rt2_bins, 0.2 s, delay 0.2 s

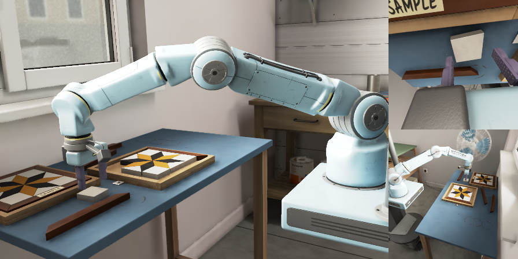R 589 446 826, 1 0 -100, 11 -99 0, 66. Camera -136 1040 1146, 54 -81 -22, -84 -55 -4

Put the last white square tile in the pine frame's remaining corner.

0 128 128 128 128 128 128 21
